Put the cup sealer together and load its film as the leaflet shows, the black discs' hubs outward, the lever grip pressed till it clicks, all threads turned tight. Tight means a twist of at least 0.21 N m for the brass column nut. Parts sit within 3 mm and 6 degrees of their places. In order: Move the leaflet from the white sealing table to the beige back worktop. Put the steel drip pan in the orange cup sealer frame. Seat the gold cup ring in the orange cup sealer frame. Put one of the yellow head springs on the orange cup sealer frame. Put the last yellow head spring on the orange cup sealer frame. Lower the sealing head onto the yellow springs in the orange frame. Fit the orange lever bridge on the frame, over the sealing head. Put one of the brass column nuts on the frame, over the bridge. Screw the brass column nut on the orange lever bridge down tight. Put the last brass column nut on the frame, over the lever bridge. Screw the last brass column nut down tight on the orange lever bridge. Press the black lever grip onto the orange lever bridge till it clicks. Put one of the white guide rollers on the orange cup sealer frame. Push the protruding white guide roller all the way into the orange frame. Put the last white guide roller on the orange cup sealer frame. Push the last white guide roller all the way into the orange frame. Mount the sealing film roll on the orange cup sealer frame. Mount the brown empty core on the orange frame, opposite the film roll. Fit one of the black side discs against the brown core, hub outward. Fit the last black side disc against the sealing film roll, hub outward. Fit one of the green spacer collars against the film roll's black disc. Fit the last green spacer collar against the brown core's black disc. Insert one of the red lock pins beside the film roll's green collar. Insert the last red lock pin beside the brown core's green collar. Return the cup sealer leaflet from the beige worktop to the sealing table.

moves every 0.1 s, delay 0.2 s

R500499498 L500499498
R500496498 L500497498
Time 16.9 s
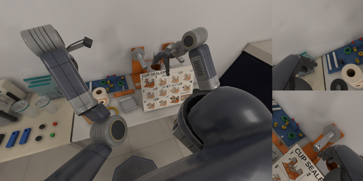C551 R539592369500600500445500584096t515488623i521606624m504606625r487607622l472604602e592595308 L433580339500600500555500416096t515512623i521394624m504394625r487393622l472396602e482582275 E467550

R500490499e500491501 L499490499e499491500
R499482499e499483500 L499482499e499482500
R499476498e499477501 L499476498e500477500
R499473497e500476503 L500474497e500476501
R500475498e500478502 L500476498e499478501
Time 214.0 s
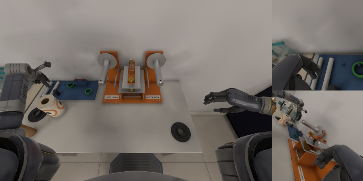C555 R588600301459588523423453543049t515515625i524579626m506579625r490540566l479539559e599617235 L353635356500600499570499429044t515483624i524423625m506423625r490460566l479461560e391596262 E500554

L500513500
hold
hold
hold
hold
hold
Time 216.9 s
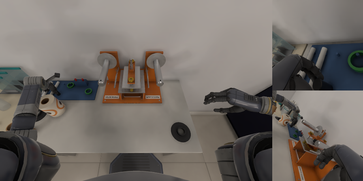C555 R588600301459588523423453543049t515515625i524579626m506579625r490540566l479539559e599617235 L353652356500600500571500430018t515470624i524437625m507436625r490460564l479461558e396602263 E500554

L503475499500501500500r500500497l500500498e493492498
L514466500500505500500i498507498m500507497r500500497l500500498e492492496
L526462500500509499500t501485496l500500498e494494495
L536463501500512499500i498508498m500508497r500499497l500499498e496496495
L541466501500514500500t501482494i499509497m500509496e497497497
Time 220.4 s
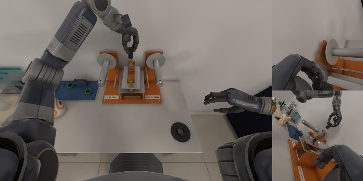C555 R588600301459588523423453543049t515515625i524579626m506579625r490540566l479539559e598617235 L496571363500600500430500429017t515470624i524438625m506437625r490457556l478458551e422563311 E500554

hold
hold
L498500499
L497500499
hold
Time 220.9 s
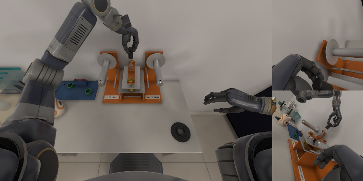C555 R588600301459588523423453543049t515515625i524579626m506579625r490540566l479539559e598617235 L496571363500600500430500429017t515470624i524438625m506437625r490457556l478458551e422563311 E500554

hold
hold
L499504498504500500500
L498508497507500500500
L498508497505500499500
L499508498
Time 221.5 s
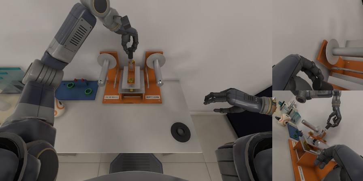C555 R588600301459588523423453543049t515515625i524579626m506579625r490540566l479539559e598617235 L495572363500600502430502429017t515470624i524438625m506437625r490457556l478458551e421565310 E500554

L500509499
L499510499
L499509498
L499510498
L499510498
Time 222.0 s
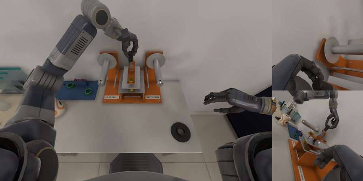C555 R588600301459588523423453543049t515515625i524579626m506579625r490540566l479539559e598617235 L495578363501600507430505429017t515470624i524438625m506437625r490457556l478458551e419570308 E500554

L499509499t503482494m499510496
L499506499
hold
hold
L499502498t502478492i497512495m500511495
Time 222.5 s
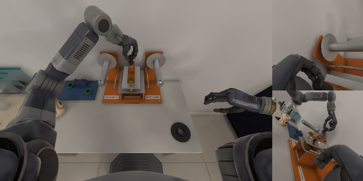C555 R588600301459588523423453543049t515515625i524579626m506579625r490540566l479539559e598617235 L495583363501600507430505429017t515469624i524438625m506437625r490457556l478458551e419573308 E500554

L499505498t504465484i497519492m500517492r500500501
L499506499t505463482i497520492m500519491
L499506499t505462482i496521492m500520491
L499508498r500500499
L499510498500500501500i496521491e497503498
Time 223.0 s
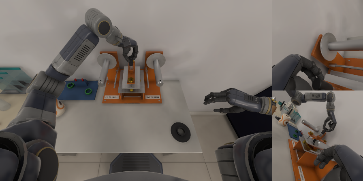C555 R588600301459588523423453543049t515515625i524579626m506579625r490540566l479539559e598617235 L495584363501600507430506429015t515468623i525438625m507437624r490457556l478458551e419574307 E500554

L498513499t506462481m496521489
L498514499t506461480i497519492m495520490
hold
hold
hold
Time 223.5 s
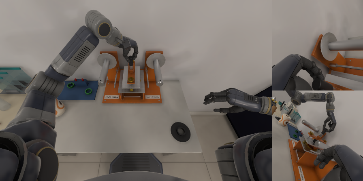C554 R588600302459588523423453543049t515515625i524579626m506579625r490540566l479539559e598617236 L495584364501600509430507429015t514468623i524439624m507436625r490457556l478458551e418574308 E500554

hold
L498510500
L498506500
L498503500
L498500500
L498497500
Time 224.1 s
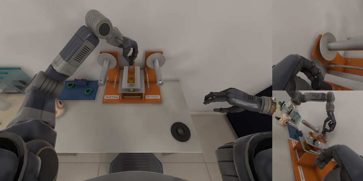C554 R588600302459588523423453543049t515515625i524579626m506579625r490540566l479539559e598617235 L495584363501600508430506429014t514467623i523438625m504437625r490457556l478458551e418574308 E500554

L498494500500500500500
hold
hold
L499494499t504471488i498515495m501515494
L499493499t501490497i499505499m501505498
Lt500501500i500499500m500499500
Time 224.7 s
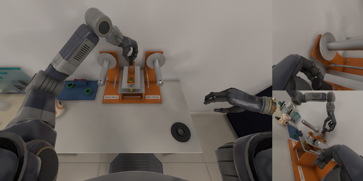C555 R588600301459588523423453543049t515515625i524579626m506579625r490540566l479539559e598617235 L495584363500600506430505429015t514467623i524438625m504437625r490457556l478458551e418573307 E500554

L499493499t500501499i499498499m499498499
L498493499t500502499i500497499m499497499
L499497498t500502500i500497500m499496500
L499498499t500508500i500493500m501494500r500502504l500501504
L499496499t501506501r500501504l500501503
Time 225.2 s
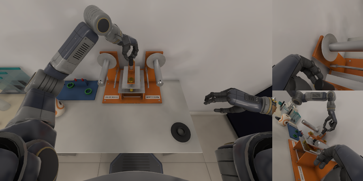C555 R588600301459588523423453543049t515515625i524579626m506579625r490540566l479539559e598617235 L495582363501600507430506429022t514471623i524433625m504434625r490457556l478458551e419572308 E500554

L499491499i500498500m502498500r500502507l501502505
L499485499l500500503
L500481498r500500503l500499503
L500482498m501500500r500500502l500500502
L499489499r500500502
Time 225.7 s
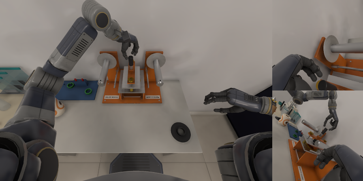C555 R588600301459588523423453543049t515515625i524579626m506579625r490540566l479539559e598617235 L495577363500600507430505429034t515478624i524428625m506429625r490460563l478460556e419570309 E500554

hold
Lr500500501l501500501
Lr500500501
hold
Ll500501501 B500506500
B499515500
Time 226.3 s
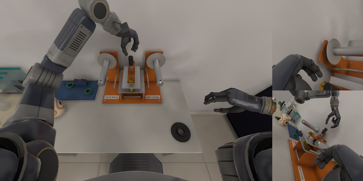C555 R588600301459588523423453543049t515515625i524579626m506579625r490540566l479539559e598617235 L495573363500600507430505429033t515478624i524429625m507429625r490460566l479460559e420567310 E500554

B499526500
B499537500
B498546500
B497553501
B497559501
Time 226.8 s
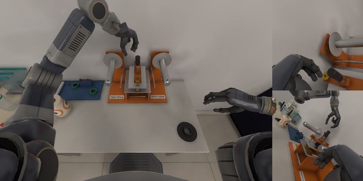C555 R587600301459588523423453543049t515515625i524579626m506579625r490540566l479539559e597617235 L494573363500600507430505429033t515478624i524429625m507429625r490460566l478461559e419567309 E500554

B498563500
B497565500
B497565501
B497563501
B497560500
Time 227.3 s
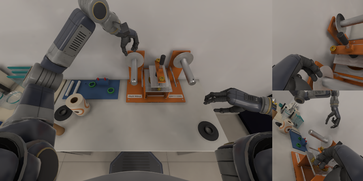C555 R588600301459588523423453543049t515515625i524579626m506579625r490540566l479539559e598617235 L495573363500600507430505429033t515478624i524429625m507429625r490460566l478461559e420567309 E500554

B498555500
B498547501
B498538501
B499529500
B500519500
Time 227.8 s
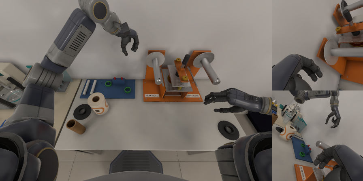C555 R588599301459588523423453543049t515515625i524579626m506579625r490540566l479539559e602617235 L495573363501600507430506429033t515478624i524429625m507429625r490460566l478461559e424567310 E500554

B500508500
hold
hold
hold
hold
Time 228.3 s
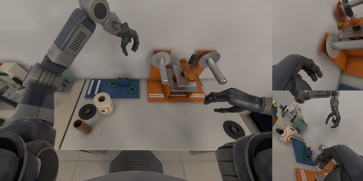C555 R588600301459588523423453543049t515515625i524579626m506579625r490540566l479539559e598617235 L495573363500600507430505429033t515478624i524429625m507429625r490460566l478461559e420567310 E500554

hold
hold
hold
hold
L491507499501503500500t500504500i500496500m500496500
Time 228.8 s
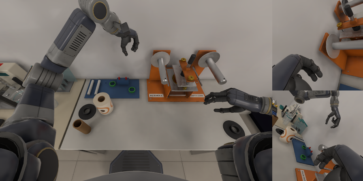C555 R588600301459588523423453543049t515515625i524579626m506579625r490540566l479539559e599617235 L495573363500600507430505429033t515478624i524429625m507429625r490460566l478461559e420567310 E500554

L480517499502506501500
L470526500503509501500t500503500
L463532500503511501500
L460535500503512502500
L461535501504513502500e480526475
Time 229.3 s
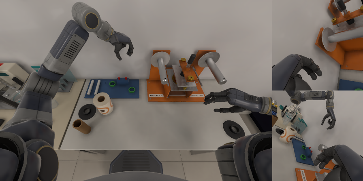C555 R588600301459588523423453543049t515515625i524579626m506579625r490540566l479539559e598617235 L483584364500599511421507438041t515481624i524425625m507425625r490460566l478461559e412577303 E500554

L461536501504513502500e482523474
L460536500504513502500
L460536500503513502500
L460536501503512502500
L461535501504512502500
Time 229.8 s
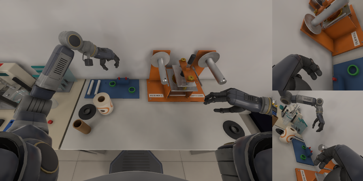C555 R588600301459588523423453543049t515515625i524579626m506579625r490540566l479539559e598617235 L462604365500598518409507460041t515481624i524425625m507425625r490460566l478461559e404591289 E500554

L461535500504513502500
L460535500504513503500
L460535501504513502500e495504491
L461536501504513502500
L462536501504512503500
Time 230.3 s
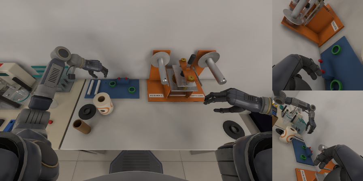C555 R588600301459588523423453543049t515515625i524579626m506579625r490540566l479539559e599617235 L440624366502597525402506484041t515481624i524425625m507425625r490460566l478461559e401597280 E500554

L469539500503510502500
L478540500502507501500
L489535499501504501500
L496526499
L499513499
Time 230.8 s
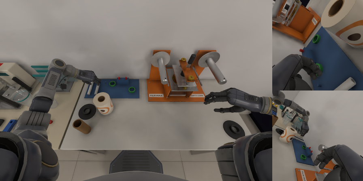C555 R588599301459588523423453543049t515515625i524579626m506579625r490540566l479539559e599617235 L426645366504596529400504500041t515481624i524425625m507425625r490460566l478461559e403599280 E500554

L500503499
hold
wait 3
L501499499
hold
hold
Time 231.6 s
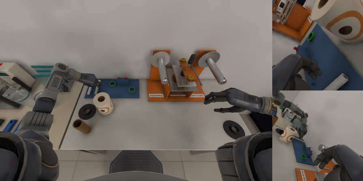C555 R588599301459588523423453543049t515515625i524579626m506579625r490540566l479539559e599617235 L426648366503596529400504500041t515481624i524425625m507425625r490460566l478461559e404600280 E500554

hold
L500507499t500495500i500504500m500504500
L500516499e502501501
L500520500t500495500i500504500m500504500
L500518500t500496500i500504500m500504500
L500514499t500497500i500504500m500504500
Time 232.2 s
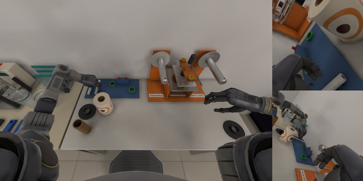C555 R588599301459588523423453543049t515515625i524579626m506579625r490540566l479539559e599617235 L426653366503596529400504500033t515477624i524429625m507429625r490460566l478461559e405601280 E500554

L500509499t500497500i500504500m500504500
L500504499t500496500i500504500m500504500
Lt500496500i500504500m500504500
Lt500496500i500504500m500504500
Lt500496500i500504500m500504500
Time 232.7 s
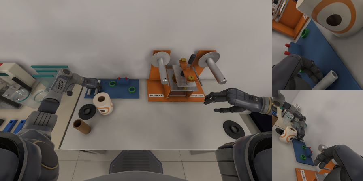C555 R588599301459588523423453543049t515515625i524579626m506579625r490540566l479539559e599617235 L426659366503596529400504500022t515472624i524435625m507435625r490460566l478461559e406602280 E500554

Lt500496500i500504500m500504500
Lt500499500i499500500m499500500
Lt500493498i499502499m500502499r500500499l500500499
L500500499t501488497i499504499m500504498r500500497l501500497
Lt501488496i499505498m500506497
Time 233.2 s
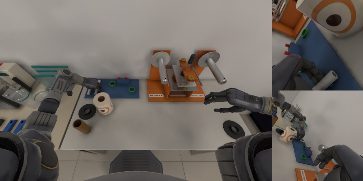C555 R588599301459588523423453543049t515515625i524579626m506579625r490540566l479539559e599617235 L426659366503596529400504500016t515469625i523438625m506438625r490460566l478461559e406602280 E500554

Lt501488496i499507498m499507497r500500497l501499497
L500493499t501488496r500500497
L500482499m500506498r500500497l500500498
L500469495r500500497l500500498
L501458489501500501500
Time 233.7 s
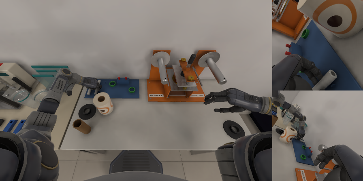C555 R588599301459588523423453543049t515515625i524579626m506579625r490540566l479539559e599617235 L426655366503596529400503500014t515468624i523438625m506439625r490460561l479460555e406602280 E500554

L500452484r500499497l500499498e484493487
L501452480500500501500
L507455477499500502500
L518460475r499499498l500499499
L530470476500500501500
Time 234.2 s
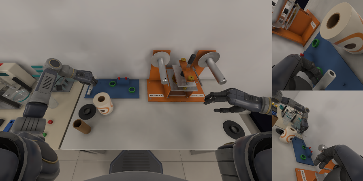C555 R588600301459588523423453543049t515515625i524579626m506579625r490540566l479539559e599617235 L426633359501595530400501500014t515468624i523438625m507439625r490459558l479459552e400600274 E500554

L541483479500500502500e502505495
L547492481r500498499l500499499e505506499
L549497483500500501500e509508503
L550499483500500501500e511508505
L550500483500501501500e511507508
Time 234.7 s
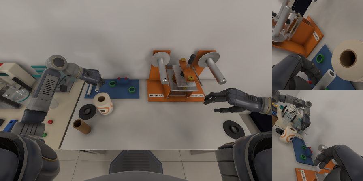C555 R588600301459588523423453543049t515515625i524579626m506579625r490540566l479539559e599617235 L449622347497596529400497499014t515467624i523438625m507439625r490457556l478458551e400603270 E500554

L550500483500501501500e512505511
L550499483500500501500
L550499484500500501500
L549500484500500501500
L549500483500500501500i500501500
